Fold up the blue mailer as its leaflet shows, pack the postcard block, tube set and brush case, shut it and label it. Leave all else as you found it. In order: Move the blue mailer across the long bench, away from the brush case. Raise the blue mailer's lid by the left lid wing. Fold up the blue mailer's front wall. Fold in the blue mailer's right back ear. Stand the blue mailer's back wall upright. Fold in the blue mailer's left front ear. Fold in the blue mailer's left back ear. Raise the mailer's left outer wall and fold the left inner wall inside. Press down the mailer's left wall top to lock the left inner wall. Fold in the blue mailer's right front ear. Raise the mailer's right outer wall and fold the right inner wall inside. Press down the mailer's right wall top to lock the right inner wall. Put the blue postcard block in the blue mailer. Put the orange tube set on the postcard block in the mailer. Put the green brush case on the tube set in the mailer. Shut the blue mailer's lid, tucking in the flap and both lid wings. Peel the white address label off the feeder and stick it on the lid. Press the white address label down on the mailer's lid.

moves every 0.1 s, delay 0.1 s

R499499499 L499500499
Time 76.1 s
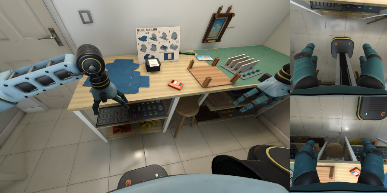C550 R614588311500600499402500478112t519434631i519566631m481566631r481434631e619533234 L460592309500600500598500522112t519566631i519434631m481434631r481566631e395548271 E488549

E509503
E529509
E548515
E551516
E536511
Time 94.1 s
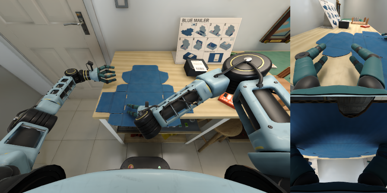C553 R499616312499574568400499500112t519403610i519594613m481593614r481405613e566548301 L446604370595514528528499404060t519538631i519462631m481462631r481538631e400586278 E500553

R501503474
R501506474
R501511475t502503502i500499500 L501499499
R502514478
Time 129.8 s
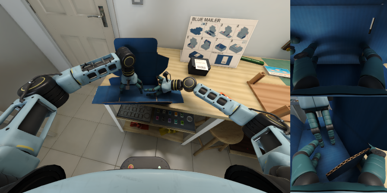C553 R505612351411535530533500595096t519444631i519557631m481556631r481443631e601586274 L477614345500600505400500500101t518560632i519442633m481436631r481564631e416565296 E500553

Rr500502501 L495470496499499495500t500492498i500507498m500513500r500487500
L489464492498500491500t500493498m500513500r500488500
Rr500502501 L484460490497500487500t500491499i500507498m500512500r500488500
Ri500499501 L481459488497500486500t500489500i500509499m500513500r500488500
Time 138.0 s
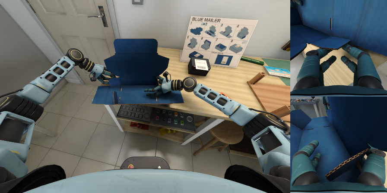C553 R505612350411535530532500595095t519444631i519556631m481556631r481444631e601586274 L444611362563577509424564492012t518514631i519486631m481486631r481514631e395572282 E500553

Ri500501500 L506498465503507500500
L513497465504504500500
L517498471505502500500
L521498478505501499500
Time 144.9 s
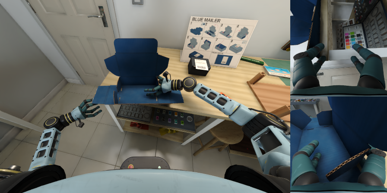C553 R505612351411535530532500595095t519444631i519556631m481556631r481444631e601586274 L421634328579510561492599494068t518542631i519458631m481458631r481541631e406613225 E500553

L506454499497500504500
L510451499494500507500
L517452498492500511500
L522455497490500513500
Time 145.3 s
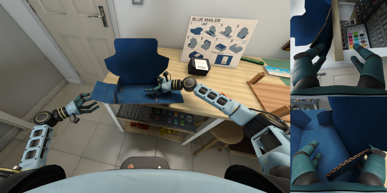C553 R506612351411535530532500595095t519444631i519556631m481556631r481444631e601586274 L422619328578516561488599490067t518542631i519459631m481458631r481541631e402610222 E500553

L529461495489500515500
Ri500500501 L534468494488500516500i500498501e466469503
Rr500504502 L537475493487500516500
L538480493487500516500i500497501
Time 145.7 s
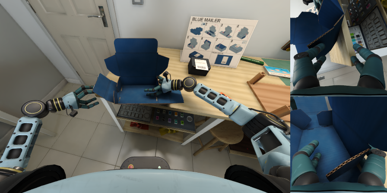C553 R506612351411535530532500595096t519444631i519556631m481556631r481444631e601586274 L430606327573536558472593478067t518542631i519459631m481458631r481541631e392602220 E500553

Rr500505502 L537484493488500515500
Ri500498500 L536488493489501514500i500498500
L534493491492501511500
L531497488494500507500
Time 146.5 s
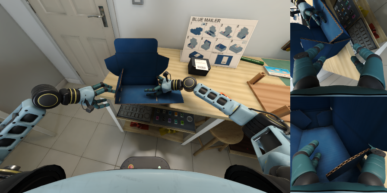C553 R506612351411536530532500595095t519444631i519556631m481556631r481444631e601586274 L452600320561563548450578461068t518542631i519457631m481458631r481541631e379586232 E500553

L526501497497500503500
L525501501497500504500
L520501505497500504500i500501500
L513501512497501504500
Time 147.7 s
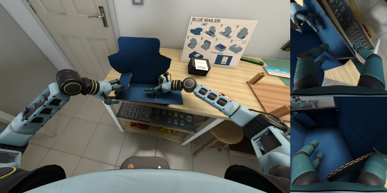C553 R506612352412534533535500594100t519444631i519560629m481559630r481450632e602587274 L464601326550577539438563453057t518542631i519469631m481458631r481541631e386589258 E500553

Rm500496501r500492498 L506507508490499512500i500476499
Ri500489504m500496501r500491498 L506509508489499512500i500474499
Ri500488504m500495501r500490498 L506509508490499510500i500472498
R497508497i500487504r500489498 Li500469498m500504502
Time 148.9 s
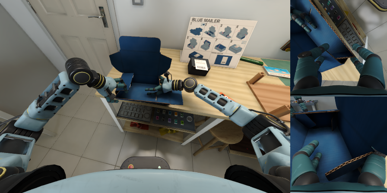C553 R507612352412534533535500594098t519444631i519558631m481555632r481445632e602587275 L465601327536588531429547448052t518539631i519471631m481455630r481540631e392588270 E500553

Ri500484504 L497520520490507509500i500487501m500507502
Rm500498500 L496522521490507509500i500484502m500508504
R499502503499500500500m500499500r500495498 L499502503500500500500t500499500i500485502m500509504r500499500
Ri500483504r500497499 L500503501500498499500i500483502m500510505
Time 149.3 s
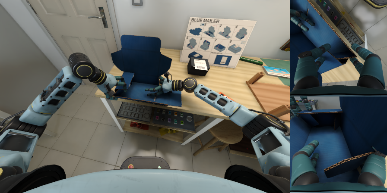C553 R507612353412534533535499594097t519444631i519558631m481554632r481438630e601587275 L463601331534590526423543452048t518538631i519474629m481456628r481538631e393587274 E500553

R498502504m500500499r500499500 Li500481501m500512504
Rm500502499r500503501 Li500480501m500514503
Ri500493501r500505501 Li500479501m500515502
R496501498501499499500i500495501r500507502 Li500477500m500516501
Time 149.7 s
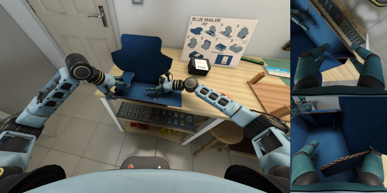C553 R508612352412534533535501594088t519444631i519548633m481554631r481434629e602587273 L463600330535589528424545453050t518538631i519472630m481456631r481538631e392586270 E500553

Ri500497501r500508502 Li500475500m500518501
Ri500498501m500501500r500508502 Li500474499m500520500
Ri500499500r500508502 Li500472499m500521500
R497502499i500499500r500507502 Li500471498m500523499
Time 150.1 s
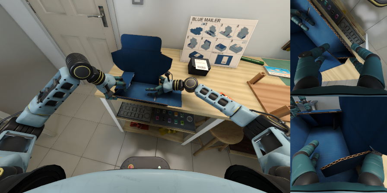C553 R508612352412534533535501594090t519444631i519550633m481555631r481440630e602587273 L463600330535589528424544453050t518538631i519471631m481455632r481538631e392586271 E500553

R497502499i500499500r500507502 Li500469497m500524498
Ri500499501 Li500468497m500525498
Ri500499501 Li500466496m500527497
Rr500506501 Li500465496m500528497
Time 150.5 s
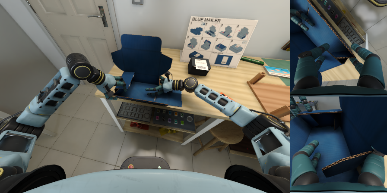C553 R508612352412534532535501594093t519444631i519554632m481556631r481443631e602587273 L463600330535590528424544453051t518538631i519470631m481455632r481538631e392586271 E500553

Li500464495m500530496
Li500462495m500531496
Ri500497500r500506501 Li500461494m500532495
Li500460494m500534495
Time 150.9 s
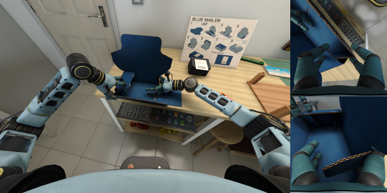C553 R508612352411534532535501594096t519444631i519556631m481556631r481444631e602587273 L463600330535590528424544453051t518538631i519470631m481455631r481538631e392586271 E500553

Li500458493m500535494
Li500457492m500536493
Li500456492m500537493
Li500455491m500538492
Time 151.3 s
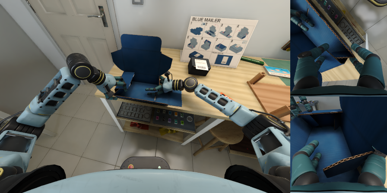C553 R507612352411534532534501594096t519444631i519556631m481556631r481445631e602587273 L463600330535590528424544453052t518538631i519470631m481455631r481538631e392586271 E500553

Ri500496502r500504502 Li500454490m500539492
Li500452490m500540492
Li500452489m500541491
Li500451489m500543491
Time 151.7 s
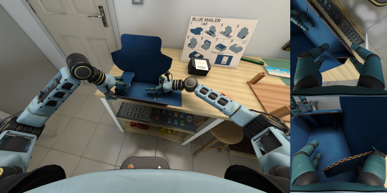C553 R507612352411534532534502594096t519444631i519557631m481556631r481445631e602587273 L463600330534590528423544453052t518538631i519469631m481456631r481538631e392586271 E500553

Lm500544490
Rr500503500 Lm500545489
Lm500546489
Ri500495501 Lm500546488
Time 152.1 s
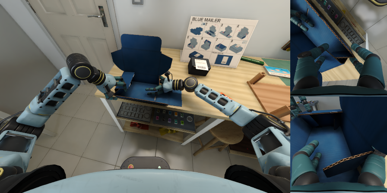C553 R507612352411534532534502594096t519444631i519557631m481556631r481445632e602587273 L463600330534590528423544453052t518538631i519469631m481456631r481538631e392586271 E500553

L501503500496500499500t500504500i500446486m500543491r500504500
R498506499i500494502 L500502501494502495500
R498509499 L498501501491505490500
Rr500503501 L496501501489507486500m500543491
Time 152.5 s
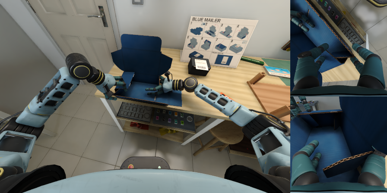C553 R507612352411533532534502594095t519444631i519556631m481556631r481444631e602587273 L463600330537589526424545454056t518541631i519468631m481456630r481541631e392586270 E500553

R498509498r500503501 L496501502488508484500i500448485
R498509498i500495501 L495502503489506485500
L495503504491505487500m500545492
L494505505492503489500i500452484
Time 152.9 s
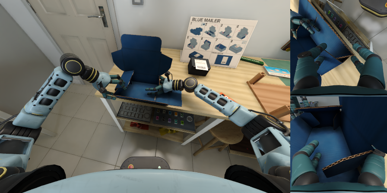C553 R508612353411533532535502594095t519444631i519555631m481556631r481444631e601587274 L461599330553583516429554456062t518541631i519464633m481453629r481541631e391588268 E500553

L495506506492503491500
Ri500497501r500502501 L496506505493502494500i500454485m500546493
Li500455485
Li500456485
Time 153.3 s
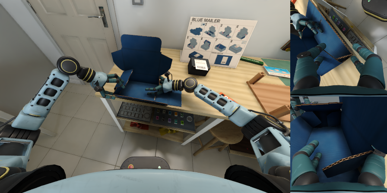C553 R507612353411533532535502594094t519444631i519555631m481556631r481446632e601588274 L460599332561578513433560457063t518541631i519462633m481451629r481541631e390589266 E500553

Rr500499500 Li500457485m500546494
hold
Ri500498501 Li500458486
L500505502494501500500i500459486m500546495
Rr500498500
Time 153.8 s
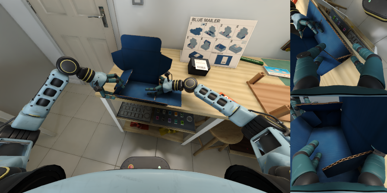C553 R507612353411533533535502594094t519444631i519555631m481556631r481446632e601587274 L460599332562578513433561457064t518541631i519461633m481451629r481541631e390589266 E500553

Li500460486
Rr500497499
Li500461487m500545496
Ri500498501
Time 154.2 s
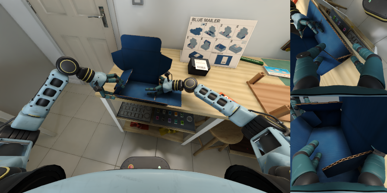C553 R507612353411533533535502594095t519444631i519556631m481556631r481446632e601587274 L460599332562577513434561456064t518541631i519461632m481451629r481541631e390589266 E500553

Rr500496499
L501506503490504499500i500462487
L501507504486507497500
Rr500495499 L501507505482510496500
L501508505480511495500i500463487m500545497
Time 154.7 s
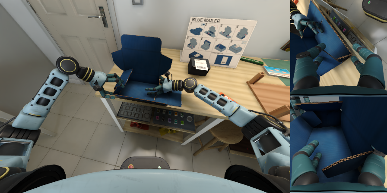C553 R507612353412533533536502593096t519444631i519557631m481556631r481446631e601588274 L459599332563577511434560456064t518541631i519461632m481450628r481541631e391589267 E500553

Rr500494499 L502509504479512495500i500464487m500545498
Ri500496501 L502510504479512495500i500465487m500545500
L503510503481510497500i500466487m500545501
Ri500495501r500493499 Li500468487m500545503
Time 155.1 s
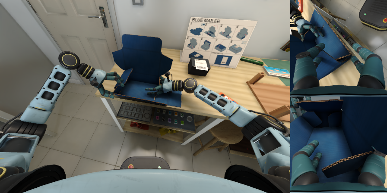C553 R508612353412532534536502593097t519444631i519557631m481556631r481446631e602588274 L459599333568573496434559454067t518541631i519458633m481447625r481541631e394589271 E500553

Rr500495499 Li500469488m500546504
Ri500495501 Li500470488m500546504
Li500471488m500546505
L506510500i500473489
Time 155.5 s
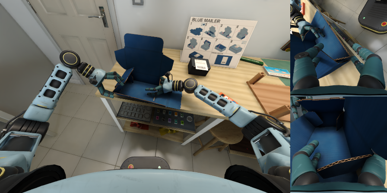C553 R508612353412532534536503593096t519444631i519556631m481556631r481443631e602588274 L459599333570571492434559453069t518541631i519456632m481443625r481541631e395589273 E500553

Rr500497499 Lm500546506
Li500474489
Li500475489m500546506
Li500476489
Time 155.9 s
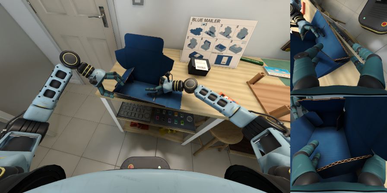C553 R508612353412532534537503593096t519444631i519556631m481556631r481443631e602588274 L459599333570571493435559453070t518541631i519455632m481441626r481541631e395589272 E500553

Ri500495502 Li500477489
Rr500498500 Li500478489
Rm500501500
Li500479490
Li500480490m500547506
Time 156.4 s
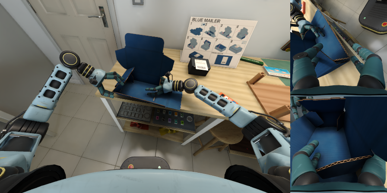C553 R508612353411532534537503593096t519444631i519557631m481556631r481443631e602588273 L459599333570571493435559452070t518541631i519455631m481440626r481541631e395589272 E500553

hold
Ri500494502r500499499 Li500481490
Li500482490
L501505502493512504500
Ri500494502m500501499r500501500 L494498508498516506500i500491495e510484523
L486494509504518508500i500510505e503476521
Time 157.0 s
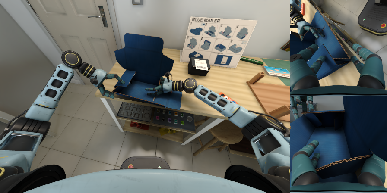C553 R507612352411532534536502593094t519444631i519555631m481556631r481441630e601588273 L459600333569571489433558453082t518541631i519443625m481457633r481542631e396589273 E500553

Ri500497501m500502499r500503501 L482492511508518509500i500512506m500528497e499472519
Ri500498501r500504501 L480492512510518509500i500513506m500524496e498471516
Ri500499501 L481493512510518508500m500517496e499473514
Rm500502500r500504501 L482495512510519507500m500508496e500474513
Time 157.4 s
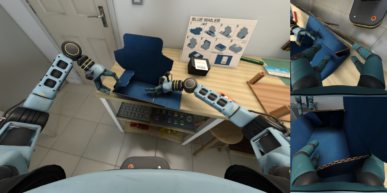C553 R507612352411532533536502593092t519444631i519553632m481556631r481441630e601588273 L454597336560578482421555472072t518541631i519453630m481474634r481542631e396581279 E500553

Ri500500501r500505501 L483497512509520507500i500502500m500501497e502476512
Ri500500499r500505502 L484499512509520506500m500495499e502477511
Rr500506502 L485500512509520505500m500490500e503478511
Ri500500499 L486500513509520504500m500487500e503480508
